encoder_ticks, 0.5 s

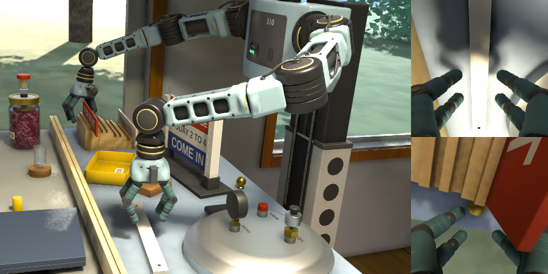R joints 67 58 -89 49 99 -59 -30, 536 -521 46, 16 5 -99, 94 29 17, 35, tips 18 -26 131, 19 25 131, -19 25 131, -19 -26 131. L joints 71 47 -92 82 -100 73 -150, 518 270 59, 0 0 -100, -99 10 0, 43, tips 18 30 131, 19 -30 131, -19 -30 131, -19 30 131. Torso joints 734. Base. Camera 825 1220 556, -39 -87 -30, -92 39 8
2810,2713,1038,2607,3170,1372,1711,35,18,-26,131,19,25,131,-19,25,131,-19,-26,131,2861,2588,1001,2977,905,2873,342,43,18,30,131,19,-30,131,-19,-30,131,-19,30,131,734,0,0,2048

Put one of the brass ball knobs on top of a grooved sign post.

2777,2680,1046,2555,3182,1395,1685,35,18,-26,131,19,26,131,-19,26,131,-19,-26,131,2861,2588,1001,2977,905,2873,342,43,18,30,131,19,-30,131,-19,-30,131,-19,31,131,734,0,0,2048
